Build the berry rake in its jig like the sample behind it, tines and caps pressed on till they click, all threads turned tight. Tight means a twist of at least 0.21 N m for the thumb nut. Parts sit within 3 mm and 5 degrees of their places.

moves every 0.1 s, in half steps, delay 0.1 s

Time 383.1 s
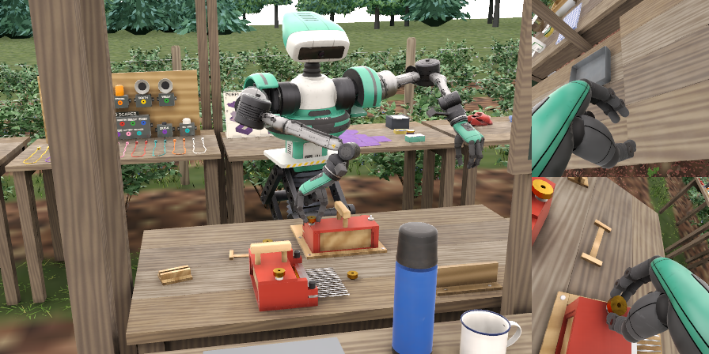C516 R529644629500600500402500517020t515529624i524563625m506565625r490543556l478542550e489572670 L666626705500600500455500589032t515477624i524430626m506430625r490460566l479461559e660561811

R500498502500460500500t501505499i499497499m500497499
R500498502500428500500t499500500i500501500m500501500e462472505
R498498500500402500500t499499500
R498498502500386500500t499498500i500501500m500502500
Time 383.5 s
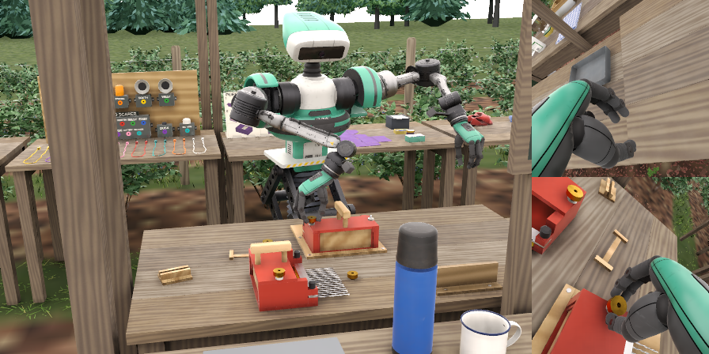C516 R529644629500600500407500464023t516527624i524564625m506566625r490543556l478542550e482568671 L666626705500600500455500589032t515477624i524430626m506430625r490460566l479461559e660561811

R498498502500384500500t499498500i500502500m500502500e420470518
R498500502498384500500t499498500i500503500m500503500
R498500502498384500500
R499502504500384500500i500503500r500498502l500498502
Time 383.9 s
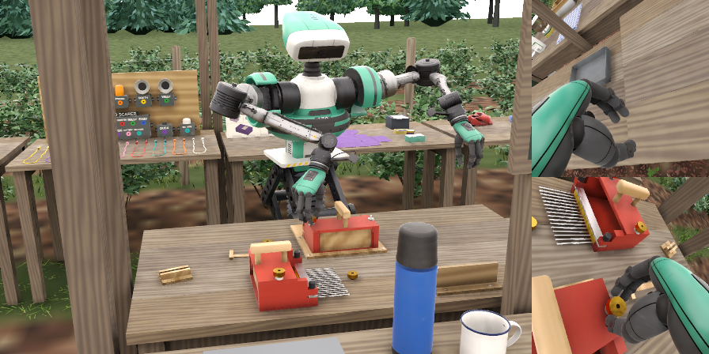C516 R529644629500600500452500412028t515525624i524567625m506568625r490543556l478542550e466564675 L666626705500600500455500589032t515477624i524430626m506430625r490460566l479461559e660561811

R498500500500384500500t500499500m500501500r500497504l501498503
R498500498500384500500r500498507l501498506
R498500498500386500500r500500505l501499504
R496500499500400498500r500500503
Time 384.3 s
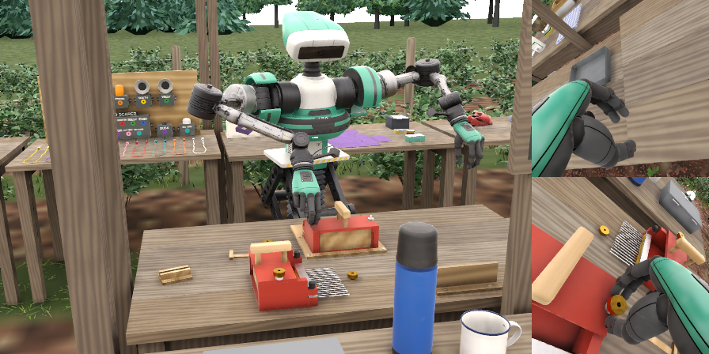C516 R529644630499600500530501405030t515524624i524569625m506569625r490541562l479540556e448566684 L666626705500600500455500589032t515477624i524430626m506430625r490460566l479461559e660561811

R496500499500414498500r500500502l500500502
R498498496502422498500r500500502
R498498496502426500500r500500502l500500502
R498500496500428500500r500500502l500500502e494522503
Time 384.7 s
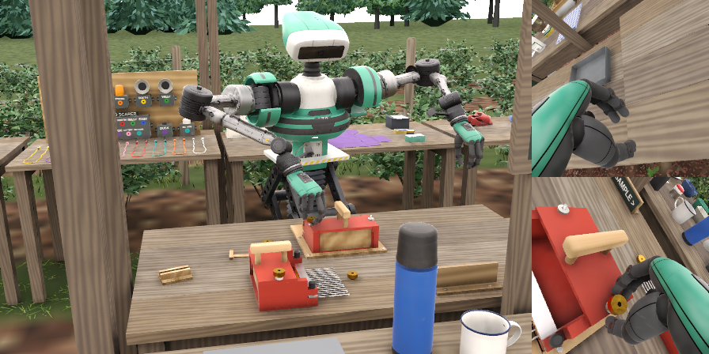C516 R529644630499600501576501435030t515524624i524569625m506569625r490541564l478540558e443567687 L666626705500600500455500589032t515477624i524430626m506430625r490460566l479461559e660561811

R498500498500428500500
R498500498500424500500
R500496498500416498500r500499501
R502500500502408498500
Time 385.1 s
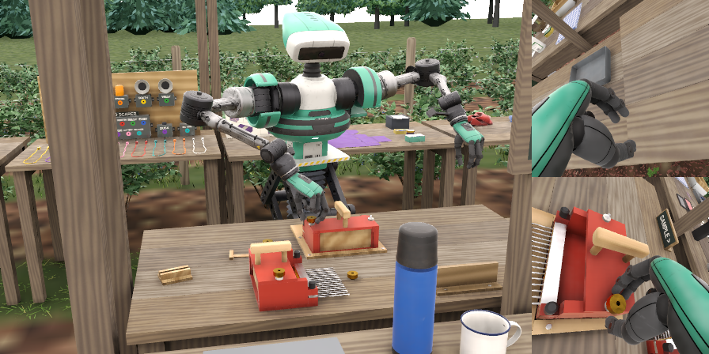C516 R528644629499600500598501481030t515524624i524569625m506569625r490541565l478540559e446572685 L666626705500600500455500589032t515477624i524430626m506430625r490460566l479461559e660561811

R502500502502398498500
R502500502500388500500e582516451
R502500500500384500500
R502500498500382500500
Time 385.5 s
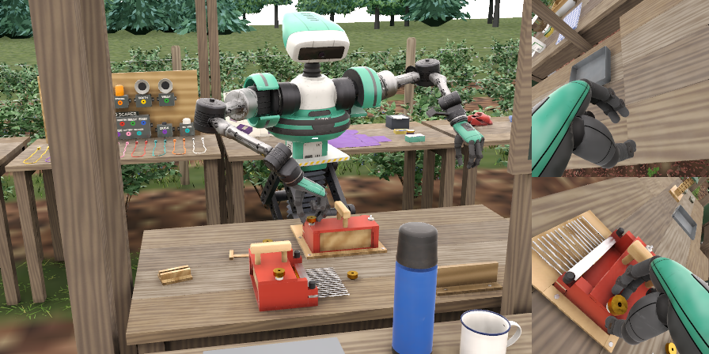C516 R529644629500600500585500552030t515524624i524569625m506569625r490540566l478540559e460576676 L666626705500600500455500589032t515477624i524430626m506430625r490460566l479461559e660561811

R502502500500382500500e620510462
R502502500498382500500
R500498498498384502500
R500500498499384504500e604498491
